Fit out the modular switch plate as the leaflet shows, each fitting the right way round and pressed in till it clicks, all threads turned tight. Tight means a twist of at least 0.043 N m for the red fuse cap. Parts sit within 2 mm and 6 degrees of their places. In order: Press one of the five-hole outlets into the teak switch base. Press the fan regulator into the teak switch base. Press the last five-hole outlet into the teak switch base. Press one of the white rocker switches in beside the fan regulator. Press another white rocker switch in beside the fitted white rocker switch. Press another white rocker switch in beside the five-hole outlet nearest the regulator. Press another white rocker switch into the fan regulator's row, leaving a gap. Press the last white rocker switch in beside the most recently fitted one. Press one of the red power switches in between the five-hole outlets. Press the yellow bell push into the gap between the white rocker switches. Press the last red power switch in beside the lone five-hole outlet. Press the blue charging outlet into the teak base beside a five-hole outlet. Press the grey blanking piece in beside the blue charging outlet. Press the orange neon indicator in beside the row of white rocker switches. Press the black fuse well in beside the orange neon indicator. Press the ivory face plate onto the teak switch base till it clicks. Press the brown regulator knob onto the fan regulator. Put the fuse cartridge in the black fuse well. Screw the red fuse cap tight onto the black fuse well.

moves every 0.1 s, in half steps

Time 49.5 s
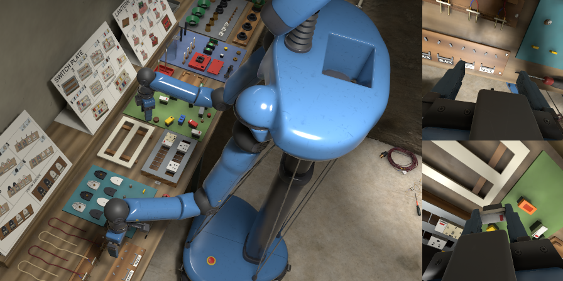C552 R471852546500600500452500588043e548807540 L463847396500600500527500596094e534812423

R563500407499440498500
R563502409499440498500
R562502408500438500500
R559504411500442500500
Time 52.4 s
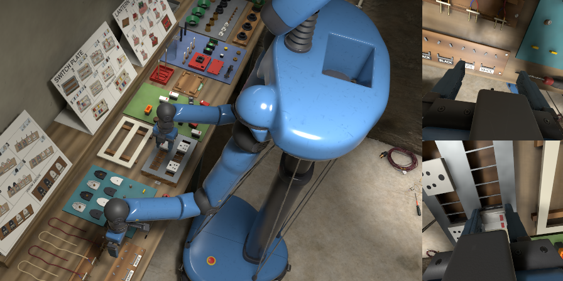C552 R492864514500600500406500534043e570814532 L463847396500600500527500596094e534812423

R500508500
R500508500
R500508500
R500510500
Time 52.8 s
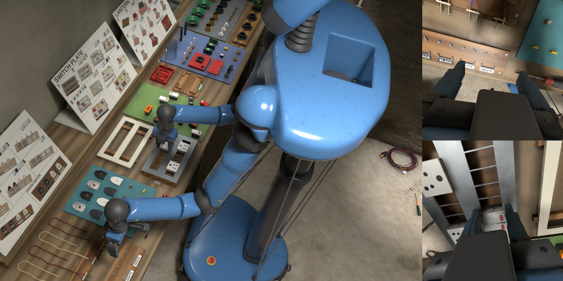C552 R492865514500600500406500534043e570814532 L463847396500600500527500596094e534812423

R500512500
R502516499500498500500
R502520499
R503522501
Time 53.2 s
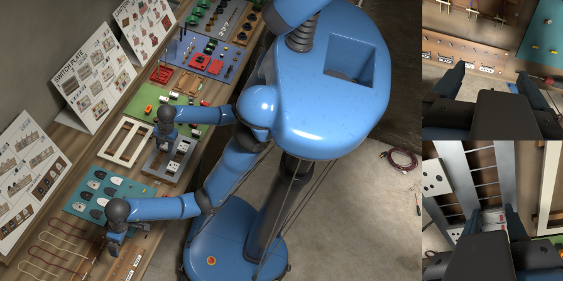C552 R492865514500600500406499533043e570814532 L463847396500600500527500596094e534812423

R497500499500500500500
R498500501
hold
R500500500500500500500
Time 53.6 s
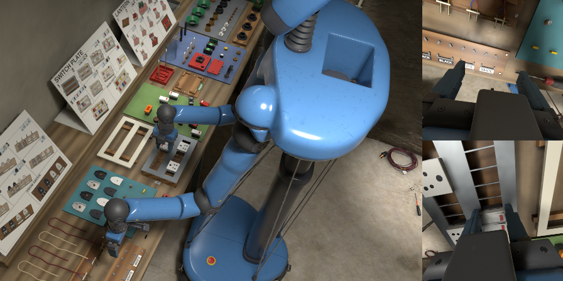C552 R492865514500600500406500533043e570814532 L463847396500600500527500596094e534812423

hold
hold
R500500500500500500510
hold
hold
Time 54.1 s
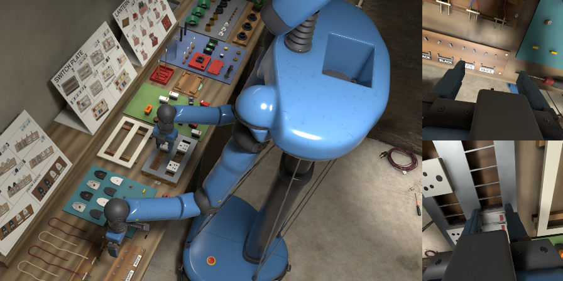C552 R492865514500600500406500533050e570814532 L463847396500600500527500596094e534812423

hold
R500498500
R500484500
R501464502
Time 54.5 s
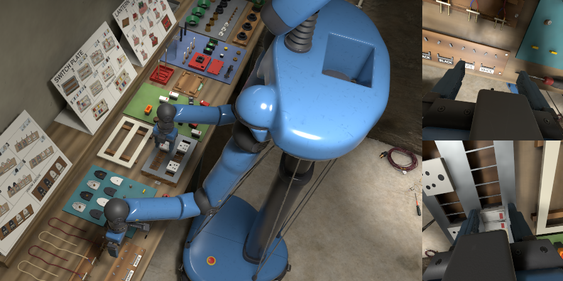C552 R492864514500600500406500533053e570814532 L463847396500600500527500596094e534812423

R501462521
R503474546
R506488575
R506496601499498498500
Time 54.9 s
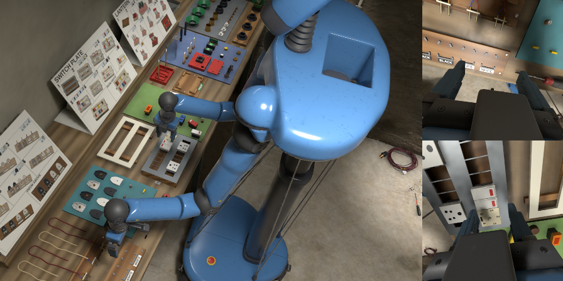C552 R493858526500600500406500533053e571814533 L463847396500600500527500596094e534812423

R506500615
R507502617502498499500
R507500614503498501500
R507500614
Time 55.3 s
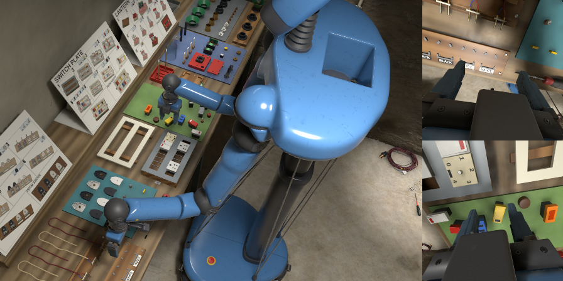C552 R495858552500600500405500532053e572815538 L463847396500600500527500596094e534812423

R506500615500498500500
R506500615
R505500618503498501500
R507500617
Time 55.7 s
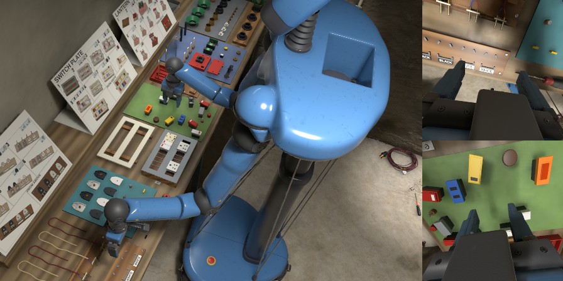C552 R496858577500600499405500530053e568813544 L463847396500600500527500596094e534812423

R507502610502498499500
R505508604
R503516579503498501500
R503522548
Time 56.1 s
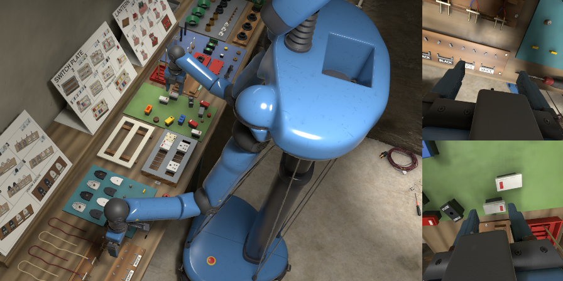C552 R497861597500600500404500529053e563811552 L463847396500600500527500596094e534812423

R500518522
R500506507
hold
R500500500500500500500
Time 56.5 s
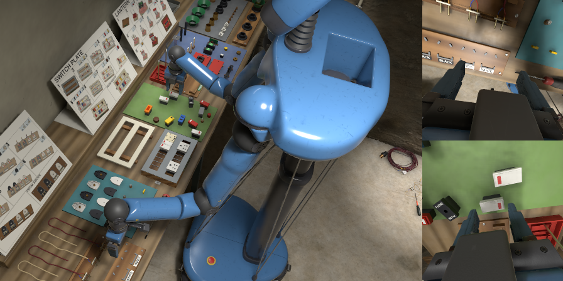C552 R497862599500600500404500529053e563811553 L463847396500600500527500596094e534812423

hold
hold
R500502500
R501508497500498500500
R501516497
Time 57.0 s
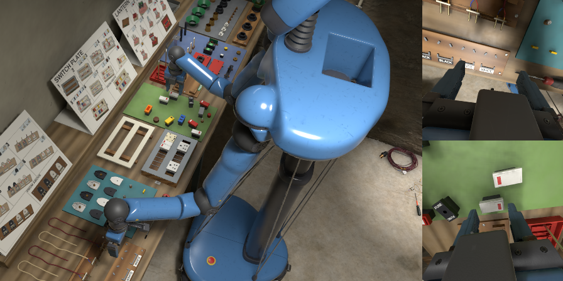C552 R497863599500600500404500529053e562811553 L463847396500600500527500596094e534812423

R500522500
R500520500
R500512500
hold
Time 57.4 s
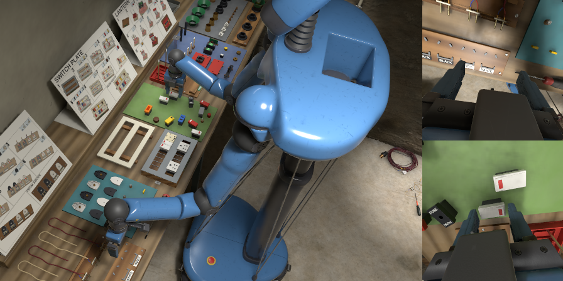C552 R497867598500600500404500528053e563811553 L463847396500600500527500596094e534812423

hold
R500500500
hold
R500500500500500500481
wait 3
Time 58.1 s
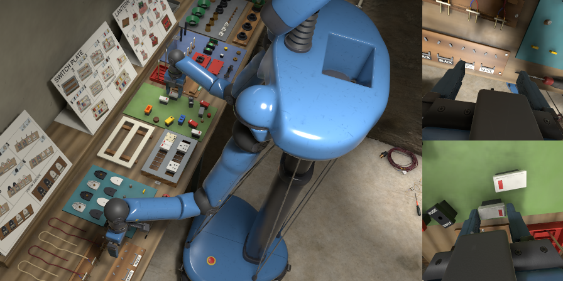C552 R497868598500600500404500528044e563811553 L463847396500600500527500596094e534812423

hold
hold
R500494500
R500480500
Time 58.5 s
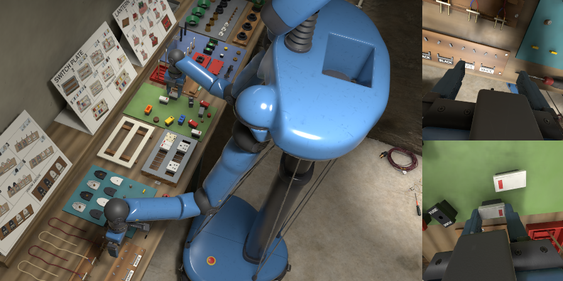C552 R497867598500600500404500528043e563811553 L463847396500600500527500596094e534812423

R500464500
R500450500
R505444492
R510450467
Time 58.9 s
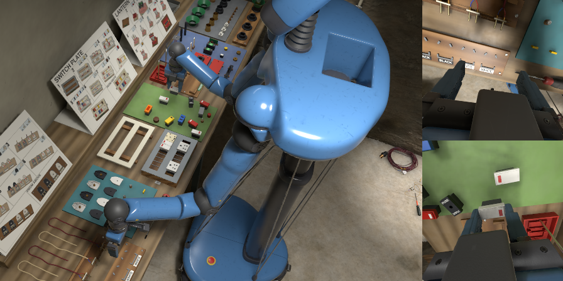C552 R498856597500600500404500528043e562811553 L463847396500600500527500596094e534812423

R516464437500502500500
R524482408
R529494391499502498500
R531500382499502498500
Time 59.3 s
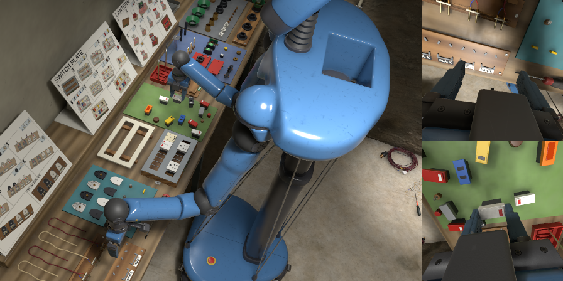C552 R503852576500600501404500530043e571814544 L463847396500600500527500596094e534812423

R531502382498504501500
R529502383
R529502383497502499500
R531502382499502498500
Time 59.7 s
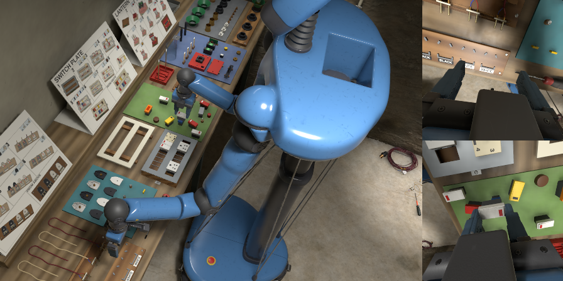C552 R509852551500600501405499532043e584816536 L463847396500600500527500596094e534812423

R530502385499504498500
R529504393
R524508408
R516514437
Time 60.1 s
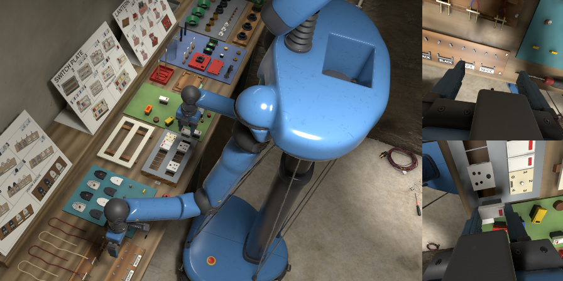C552 R515853531500600501406500533043e591816536 L463847396500600500527500596094e534812423

R509514466498502501500
R505510485
hold
hold
hold
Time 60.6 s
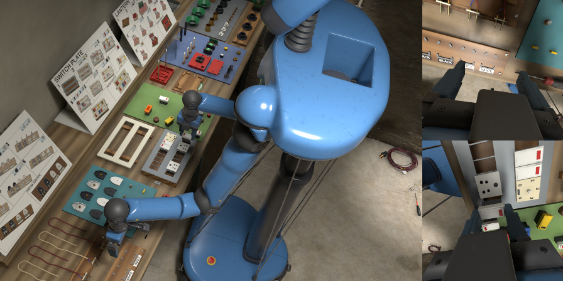C552 R516855526500600500406500534043e593816536 L463847396500600500527500596094e534812423

R500502500
R500506500
R500510500
R500510500
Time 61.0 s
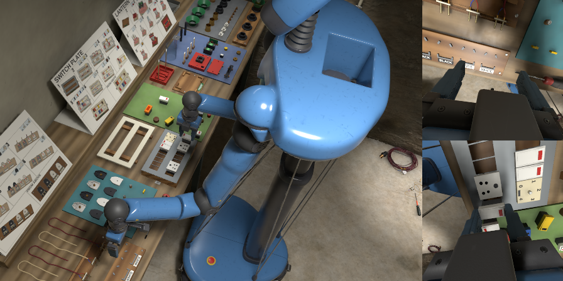C552 R516856526500600501406500534043e593816536 L463847396500600500527500596094e534812423

R500510500
R500510500
R500510500
R500510500
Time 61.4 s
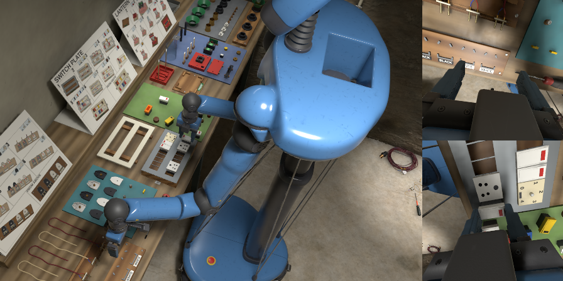C552 R516859526500600501406500534043e594816536 L463847396500600500527500596094e534812423

R500510500
R500510500
R500510500
R500510500
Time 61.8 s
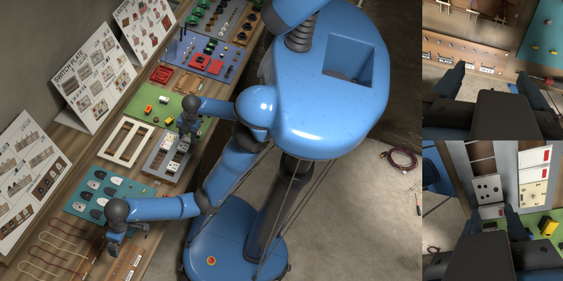C552 R516861526500600500406500534043e594816537 L463847396500600500527500596094e534812423

R500510500
R500512500
R500510500
R500510500
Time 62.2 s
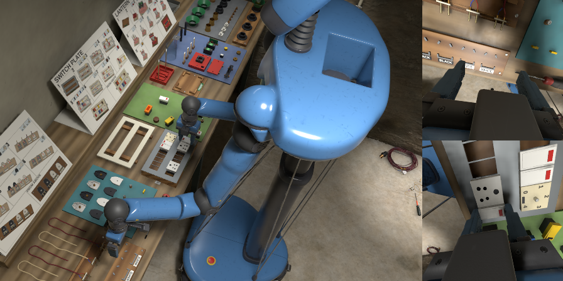C552 R516864526500600500406500534043e594815537 L463847396500600500527500596094e534812423

R500510500
R501508502
R500508500
R500510500
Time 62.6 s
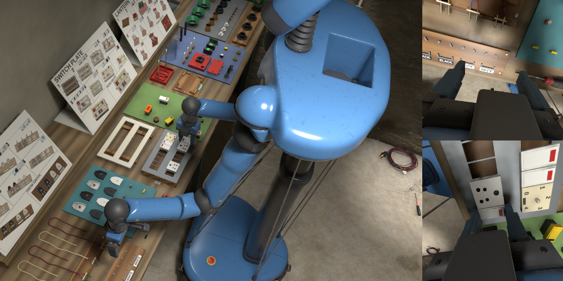C552 R516865526500600500406499534043e595815537 L463847396500600500527500596094e534812423

R500514500
R501518502
R501520502
R501524502
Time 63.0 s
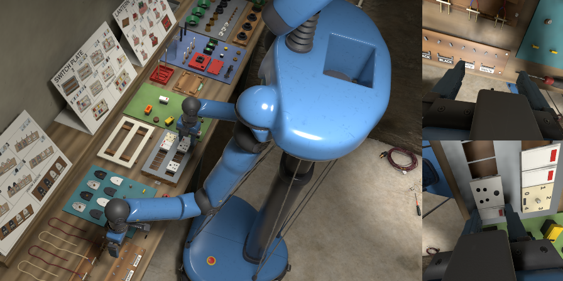C552 R516865526499600500406499534043e595815537 L463847396500600500527500596094e535812423

R498500501500500500500
hold
hold
hold
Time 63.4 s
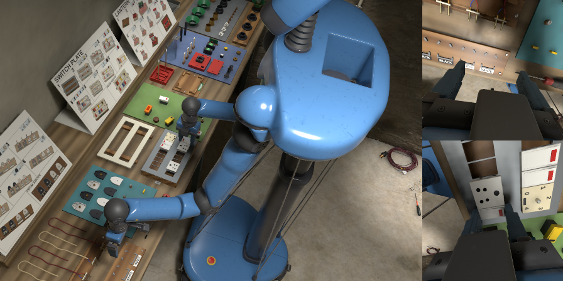C552 R516865526500600500406500534043e595816537 L463847396500600500527500596094e534812423

hold
hold
R500500500500500500510
hold
hold
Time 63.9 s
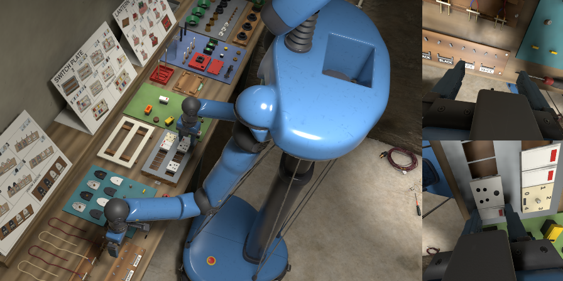C552 R516865526500600500406500534043e595815537 L463847396500600500527500596094e534812423

hold
hold
hold
hold
R500484500
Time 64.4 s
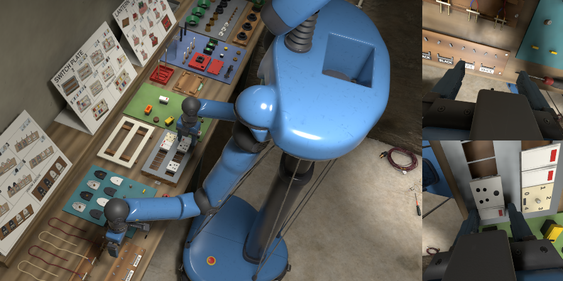C552 R516865526500600500406499534053e595815537 L463847396500600500527500596094e534812423

R501464502
R513462516500498500500
R526476536499496498500
R538494554499496498500
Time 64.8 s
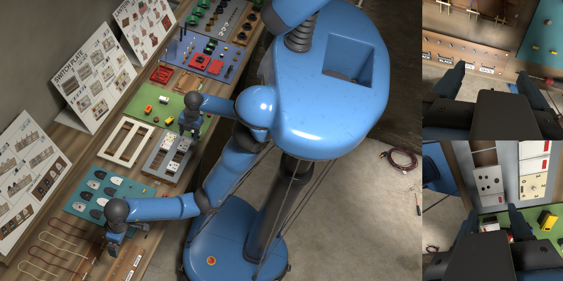C552 R518858530500600500405500532053e597815536 L463847396500600500527500596094e534812423

R543506563500494500500
R538516552
R523522532502498499500
R510518515
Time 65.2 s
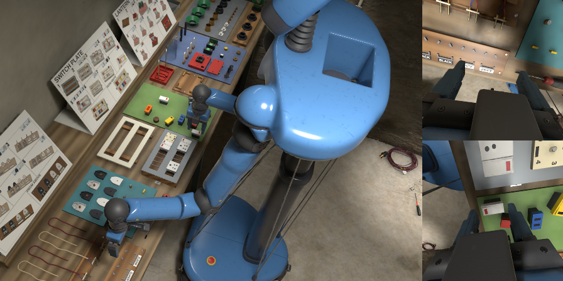C552 R526861540500600499405500530053e605814534 L463847396500600500527500596094e534812423

hold
hold
hold
R500506500
